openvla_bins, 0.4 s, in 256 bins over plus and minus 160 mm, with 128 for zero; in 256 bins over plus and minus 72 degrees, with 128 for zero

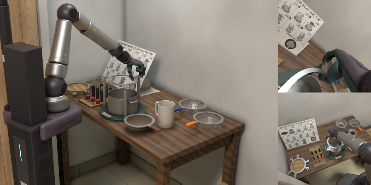R -13 -91 2272, 14 89 44, 79 -37 50, 43, tips 15 17 124, 24 75 126, 6 76 126, -10 43 56, -22 42 51. Base. Camera 937, 1 -93 -36

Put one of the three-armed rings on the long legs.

128 135 130 128 128 127 75 128 128 128 128 128 128 128 128 128 128 128 128 128 128 128 128 128 128
